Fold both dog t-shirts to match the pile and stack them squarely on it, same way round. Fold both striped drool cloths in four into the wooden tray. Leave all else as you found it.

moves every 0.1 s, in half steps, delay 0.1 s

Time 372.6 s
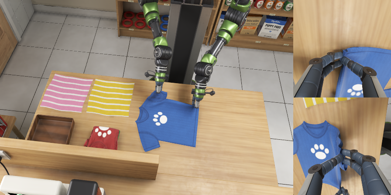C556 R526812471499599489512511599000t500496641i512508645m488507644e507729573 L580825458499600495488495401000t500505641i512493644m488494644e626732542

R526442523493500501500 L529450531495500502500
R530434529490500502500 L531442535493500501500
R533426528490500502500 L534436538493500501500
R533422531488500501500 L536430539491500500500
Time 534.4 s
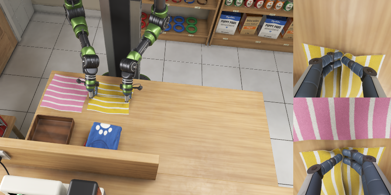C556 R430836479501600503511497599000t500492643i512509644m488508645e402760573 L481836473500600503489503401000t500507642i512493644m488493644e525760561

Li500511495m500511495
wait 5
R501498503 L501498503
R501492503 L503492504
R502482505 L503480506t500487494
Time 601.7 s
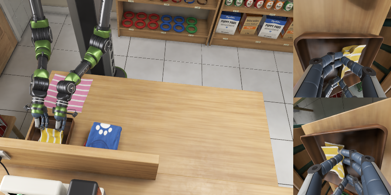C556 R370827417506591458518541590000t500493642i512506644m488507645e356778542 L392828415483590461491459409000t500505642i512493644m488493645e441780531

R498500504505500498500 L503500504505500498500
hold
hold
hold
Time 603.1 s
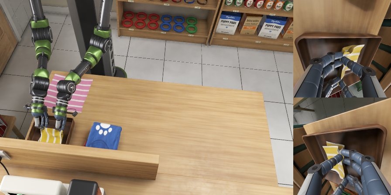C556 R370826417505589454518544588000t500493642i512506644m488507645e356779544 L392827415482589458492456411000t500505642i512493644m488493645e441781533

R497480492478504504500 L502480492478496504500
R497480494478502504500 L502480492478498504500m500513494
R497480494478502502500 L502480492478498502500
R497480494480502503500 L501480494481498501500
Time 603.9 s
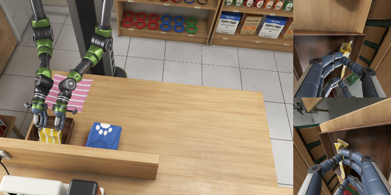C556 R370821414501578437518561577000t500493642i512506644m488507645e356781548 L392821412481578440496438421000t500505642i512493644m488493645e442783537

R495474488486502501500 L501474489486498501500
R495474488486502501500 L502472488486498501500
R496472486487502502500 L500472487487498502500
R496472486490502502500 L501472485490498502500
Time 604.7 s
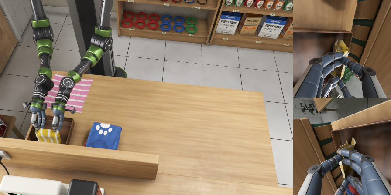C556 R369814409499570428518571568000t500493642i512506644m488507645e357780546 L392814407481570431498429429000t500505642i512493644m488493645e442782536

R494478481 L500478482
R494478481498500499500 L501478480
R493478478 L500478478
R495480479 L500480478
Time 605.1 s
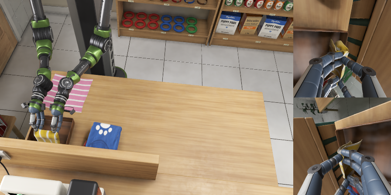C556 R369811406499569428518571568000t500493642i512506644m488507645e357779544 L391811404481569430498429430000t500505642i512493644m488493645e441781533

R494484481 L501484480500500500500
R494488481 L501488480
R494490481 L502492483
R496494482 L502494483
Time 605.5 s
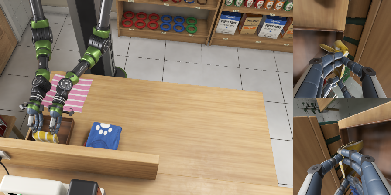C556 R369808403499569428518571568000t500493642i512506644m488507645e357777541 L391808401481569430498429430000t500505642i512493644m488493645e440780530

R495496484 L502496483
R495496484 L500496482
R495496484 L500498482
R495498484 L502498483
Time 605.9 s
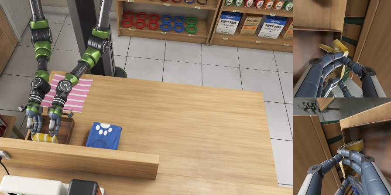C556 R368808400499569428518571568000t500493642i512506644m488507645e357776538 L391808398481569430498429430000t500505642i512493644m488493645e439778528

R496496486 L503498486
R495496488 L502496488
R496496491 L502496492
L503496495
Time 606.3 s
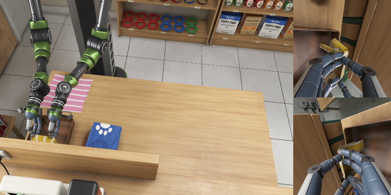C556 R368808398499569428518571568000t500493642i512506644m488507645e357774535 L390808395481569430498429430000t500505642i512493644m488493645e438777525

hold
hold
R497496501
hold
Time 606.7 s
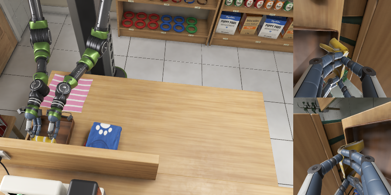C556 R368808397499569428518571568000t500493642i512506644m488507645e357773534 L390808395481569430498429430000t500505642i512493644m488493645e438776525

hold
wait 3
R496492503500502500500 L503494499500500500500
R496490503 L503492499
R497486501 L504488497500502500500
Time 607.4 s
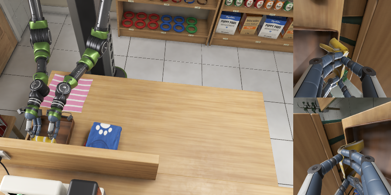C556 R368808397499569428518571568000t500493642i512506644m488507645e357773534 L390808394481569430498429430000t500505642i512493644m488493645e438776524

R497484501500502500500 L504486497
R497484501500504500500 L503484495500502500500
R497486501 L503484495500502500500
R497488501500504500500 L504488493500504500500
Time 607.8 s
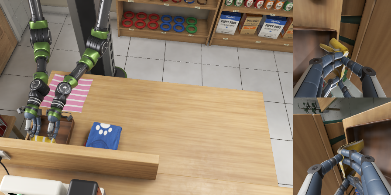C556 R368806396498569428519571568000t500493642i512506644m488507645e358773534 L390807394480569431497429430000t500505642i512493644m488493645e438776524

R498492499500506500500 L502492492
R498494499 L503494490500504500500
R499496497499506502500 L504496488500504500500
R497496496499506502500 L502498488500504500500
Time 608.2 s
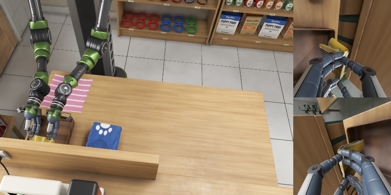C556 R368805396497569428521571567000t500493642i512506644m488507645e358773534 L390806392479569431496429430000t500505642i512493644m488493645e438775523

R497496496500506500500 L502498488500506500500
R496496498500506500500 L502496488
R496498498500506500500 L502496488500504500500
L503496490498504499500
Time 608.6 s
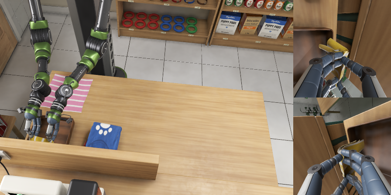C556 R368805395495569428522571567000t500493642i512506644m488507645e359772532 L390806390477569432494429430000t500505642i512493644m488493645e438774521

hold
R497496501 L504496497
hold
hold
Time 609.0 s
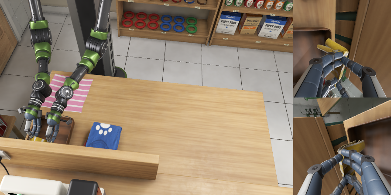C556 R368805395493569428523571566000t500493642i512506644m488507645e359771532 L390806389476569432492429430000t500505642i512493644m488493645e438774519

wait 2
R496498503 L504498502
R498500504 L504500502
R497502505 L504502505
R496506507 L504506505
R498508508 L505508507
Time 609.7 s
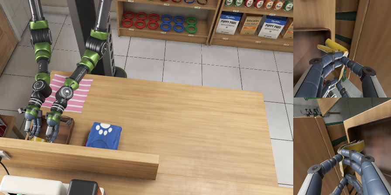C556 R368806395493569428523571566000t500493642i512506644m488507645e359771532 L390806389476569432492428431000t500505642i512493644m488493645e438774519

R498510508 L504510509
R497510510 L504512509
R497512510 L504512509
R498512512 L505510512
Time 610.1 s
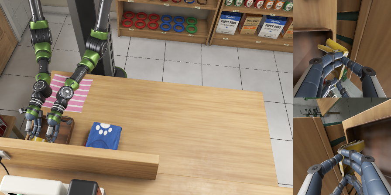C556 R368807396493569428523571566000t500493642i512506644m488507645e359772532 L390808390476569432492428431000t500505642i512493644m488493645e438774520

R498510512 L505510512500498500500
R498508512 L504508514
R498506512 L504506514
R499506515 L505504516500498500500
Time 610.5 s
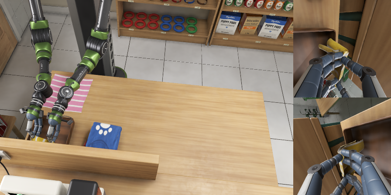C556 R368809397493569428523571566000t500493642i512506644m488507645e359773533 L390810391476569432493428430000t500505642i512493644m488493645e438775521

R498504517500498500500 L506502519
R499504520 L505502521
R498502521 L506502523500498500500
R500504522 L506502523
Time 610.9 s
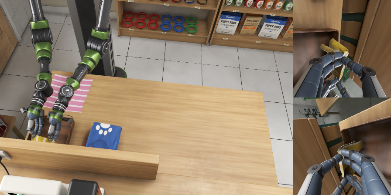C556 R368810399494569428523571566000t500493642i512506644m488507645e359774535 L390811394476569432493429430000t500505642i512493644m488493645e439776524

R499502524500498500500 L507502526500496500500
R499502524 L507502526
R499502524 L507504526
R499504524500498500500 L507502526
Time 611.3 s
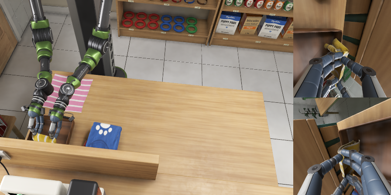C556 R369811402494569428522571567000t500493642i512506644m488507645e358776539 L390812397477569431494429430000t500505642i512493644m488493645e440778527

R500504525 L507504526500498500500
R499504524 L507504526
R499506524 L506504523500496500500
R500504522 L506506523
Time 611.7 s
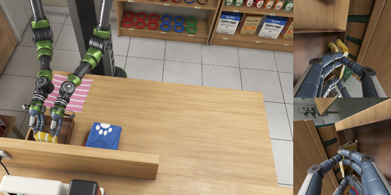C556 R369812405495569428522571567000t500493642i512506644m488507645e358778542 L391812401477569431495429430000t500505642i512493644m488493645e441780530

R500506522500498500500 L506506523
R500508522 L506508523
R498508521 L506508523
R499510520 L506510523
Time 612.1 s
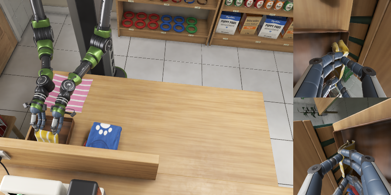C556 R369813408496569428521571567000t500493642i512506644m488507645e357779545 L391814404478569431495429430000t500505642i512493644m488493645e441781533

R499512520 L505510521503498499500
R500512521503500499500 L505512521
R499512520 L505512521
R499510520503498499500 L505512521503498499500
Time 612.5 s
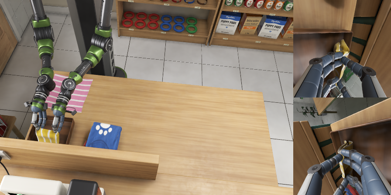C556 R369815411496570428521571568000t500493642i512506644m488507645e357781547 L391815407478570431496429430000t500505642i512493644m488493645e442782536

R499512520 L505510521
R499512520503498499500 L506510519503498499500
R500512518 L506512519
R499510515504500500500 L505512516505500498500
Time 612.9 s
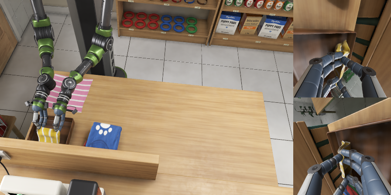C556 R370817414497571429520570569000t500493642i512506644m488507645e357782550 L392817410479570432496430429000t500505642i512493644m488493645e443783538

R499510515507500499500 L505512516507500499500
R497510514509498500500 L504510514510500498500
R498510512510498498500 L504510514510500498500
R498510512513498498500 L505508512513500498500
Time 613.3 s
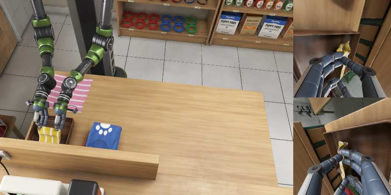C556 R370819416498573431520568571000t500493642i512506644m488507645e356782551 L392820412479573435495432426000t500505642i512493644m488493645e443784539

R498510512515498497500 L505510512515500497500
R498510512517498498500 L505510512515500497500
R497510510517498498500 L503510511518500496500
R497508510517498498500 L504510509518502496500
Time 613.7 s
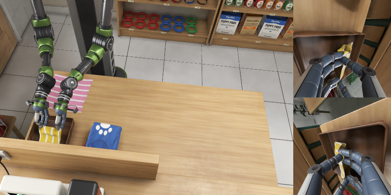C556 R370821417500577437520562576000t500493642i512506644m488507645e356782551 L392821414480577440494438422000t500505642i512493644m488493645e443784539

R498508508518498496500 L503508508518502496500
R498508508520498497500 L503508508518502496500
R497508505520496497500 L503508506518502496500
R497508505520496497500 L503508506520502497500
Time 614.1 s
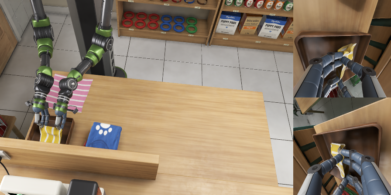C556 R370823419502583444520555581000t500493642i512506644m488507645e356781549 L392823415481583447493445417000t500505642i512493644m488493645e443783537

R497508505520496497500 L504508505520502497500
R498508504520498497500 L503508504520502497500
R498506504520498497500 L503508504520502497500
R498506504522498498500 L503508504522502496500
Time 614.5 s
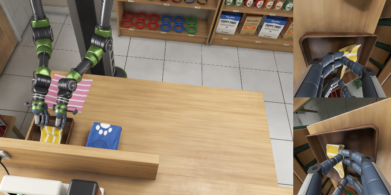C556 R370825419504588453519546587000t500493642i512506644m488507645e356780546 L392825416482588456491454412000t500505642i512493644m488493645e442782535

R498508504522496496500 L503506504522502496500
R496506503522496496500 L503506504522502496500
R497506501521496495500 L504506502522502496500
R496506503520498497500 L502504501520502497500
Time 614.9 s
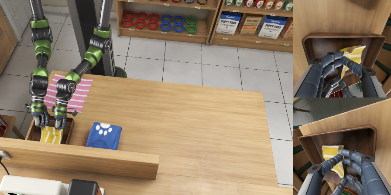C556 R370826420506593463519535592000t500493642i512506644m488507645e356778542 L393826417483593466489464407000t500505642i512493644m488493645e441780531

R499502502517498498500 L504504502517502498500
R498502504514498499500 L504502502513500498500
L504502502510500498500
hold
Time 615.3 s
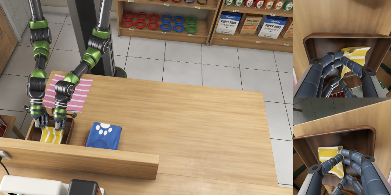C556 R370827420508596472518526595000t500493642i512506644m488507645e356776538 L393828417484596476488473404000t500505642i512493644m488493645e439778527

R496500503
hold
hold
hold
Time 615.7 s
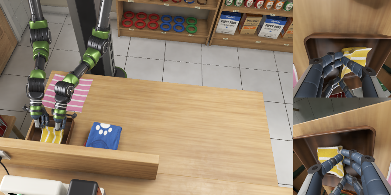C556 R370828420508596474518524595000t500493642i512506644m488507645e356775537 L393828417484596478488476404000t500505642i512493644m488493645e439777526

R499498502504500500500 L504498502503500499500
R497498501508500497500t500513494i500490496m500489495 L504500502508500497500t500489495i500509497m500511495
R498500499515498497500t500511495i500492497m500490496 L503500499514502496500t500491496i500506497m500509496
R498500499520498497500t500509495i500493497m500491496 L503500499518502496500t500492497i500505498m500508497
R498500499522498498500t500506498i500496499m500494498 L503500499522502496500t500496499i500503499m500505498
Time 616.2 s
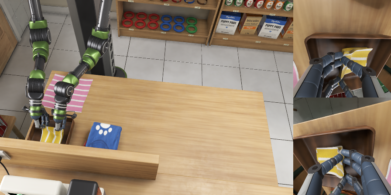C556 R370828420509597477518521596000t500494643i512506644m488508645e356774536 L393828417485597481487479403000t500505642i512493644m488493645e439777524

R497500501522498498500t500498501i500503501m500501500 L503498499522502498500t500504502i500497501m500498500
R499498502520498497500t500492503i500507502m500506501 L504498502520502497500t500509503i500494502m500494501
R498494504515498497500t500490503i500509502m500507501 L503496504517502498500t500510503i500493502m500493501
R500494504515498497500t500491502i500508501m500508501 L500496504514502499500t500510502i500493502m500492501
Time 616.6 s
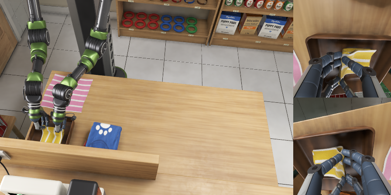C556 R370828420511599488517510598001t500491644i512509645m488510646e356771530 L393828417486599492486490402001t500509644i512491645m488491646e437773519

R500494504513498498500m500505501 L500494504513502498500t500505500i500496500m500495500
R501496503513498498500t500496500i500504500m500504500 L502496505513502498500t500504500i500496500m500495500
R502498505510498498500t500497500i500504500m500503500 L501496503510502498500t500503500i500496500
R500496504507498499500 Lt500503500m500497500
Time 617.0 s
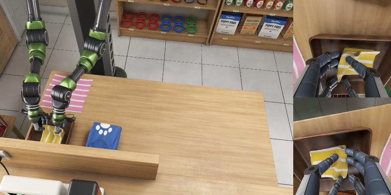C556 R370828420512599496516502599018t500482646i512516647m488517647e356768526 L393828418487599499485497401017t500518645i512484647m488483647e436771516

Rt500498500m500502500 L502498505505500498500i500497500m500498500
R500494504503500499500 L500494504
R502492505i500501500m500502500 L500490504503500499500t500501500m500499500
R502488505t500499500i500501500m500501500 L500486504t500501500i500499500m500499500
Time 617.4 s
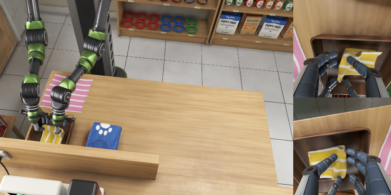C556 R370828421513599499515499599023t500479646i512519647m488519647e356767525 L393828418488599503484501401023t500520646i512480647m488481647e436770514

R503484504i500501500m500501500 L501484503t500501500i500499500m500499500
R501482503i500501500 L501480503t500501500
R501480503 L501480503
R500482504 L501482503
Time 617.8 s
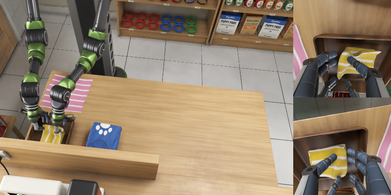C556 R370826421513599500515498599025t500478646i512520647m488520647e356767525 L393826418488599504484502401025t500522646i512479647m488480647e436770514

R500486504 L501486503
hold
hold
R499496502
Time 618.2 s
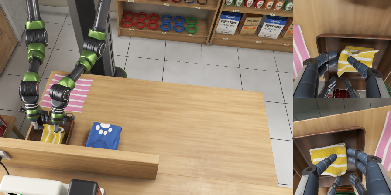C556 R370824421513599500515498599025t500478646i512521647m488521647e356767526 L393824418488599504484502401026t500522646i512479647m488479647e436770514

hold
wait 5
R501492503 L501494503
R501480503e500478496 L501480503e499480497
R499462502e500460496 L501460503e499462497
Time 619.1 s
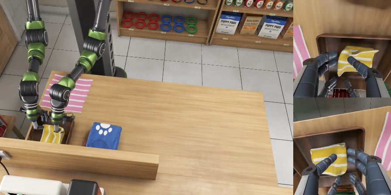C556 R370823421513599500515498599025t500478646i512521647m488521647e356767525 L393823418488599504484502401026t500522646i512479647m488479647e436770514

R498444504e500444496 L501442503e499446497
R498434504e498438495 L501434503e498438495
R500434504e500436496 L501434503e498438495
R501446503e501436494 L499446502e498438495
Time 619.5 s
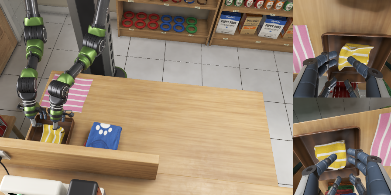C556 R370815421513599500515498599025t500478646i512521647m488521647e356761526 L394815419488599504484502401026t500522646i512479647m488479647e436764514

R501464503e501452494 L499464502e498454495
hold
hold
hold
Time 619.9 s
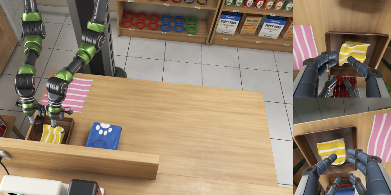C556 R370810421513599500515498599025t500478646i512521647m488521647e356754525 L393810419488599504484502401026t500522646i512479647m488479647e436756514

hold
R499498506 L502498505
R498498512 L503498511
R497500523 L505498521
R495500531501500503500 L509500530
